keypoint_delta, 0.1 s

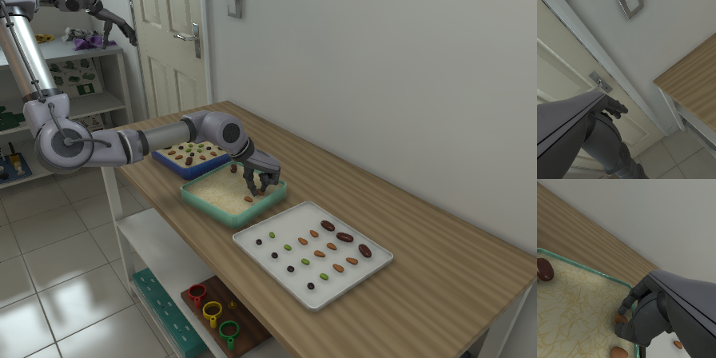R -14 564 900, 0 100 0, 87 0 50, 6, tips 14 28 125, 21 55 126, 5 43 71, -11 40 63, -27 38 57. L -573 363 1620, 0 100 0, -80 0 -60, 96, tips 15 12 123, 26 -105 124, 5 -106 125, -16 -106 122, -40 -102 103. Base. Camera 613, 0 51 86, 100 -1 0

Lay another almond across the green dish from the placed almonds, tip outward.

R500500500493500496506500504t501497500i501509500m500500502r500500502l500500502 L500500500 B500500500
